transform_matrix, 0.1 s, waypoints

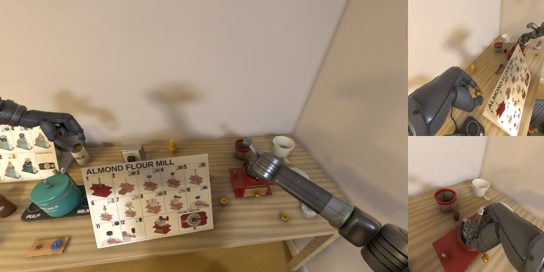R 592 -76 130, 27 32 -91, 77 -64 0, 32, tips 16 15 124, 15 80 125, 6 45 62, -10 43 56, -22 42 51. L 359 495 347, -11 -41 -91, -96 26 0, 7, tips 16 -30 124, 16 -60 126, 7 -45 63, -10 -43 56, -22 -42 51. Base. Camera 80 23 692, 75 19 -63, 24 -97 0
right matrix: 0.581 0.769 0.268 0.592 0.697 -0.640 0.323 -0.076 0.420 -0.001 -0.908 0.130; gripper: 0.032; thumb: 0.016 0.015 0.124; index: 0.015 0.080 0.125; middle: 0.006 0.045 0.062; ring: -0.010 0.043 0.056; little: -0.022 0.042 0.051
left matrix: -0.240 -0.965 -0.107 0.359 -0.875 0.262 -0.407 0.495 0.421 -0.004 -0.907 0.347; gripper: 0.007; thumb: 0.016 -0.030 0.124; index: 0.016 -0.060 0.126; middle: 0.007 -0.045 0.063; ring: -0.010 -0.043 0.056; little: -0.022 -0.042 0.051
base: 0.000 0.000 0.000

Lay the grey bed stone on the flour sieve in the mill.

right matrix: 0.582 0.768 0.267 0.592 0.693 -0.640 0.331 -0.077 0.426 -0.008 -0.905 0.122; gripper: 0.017; thumb: 0.018 0.042 0.118; index: 0.018 0.053 0.119; ring: -0.010 0.044 0.055; little: -0.021 0.041 0.052
left matrix: -0.225 -0.969 -0.105 0.360 -0.878 0.248 -0.410 0.495 0.423 0.000 -0.906 0.347; gripper: 0.000; thumb: 0.017 -0.041 0.121; index: 0.017 -0.050 0.121; little: -0.021 -0.041 0.051
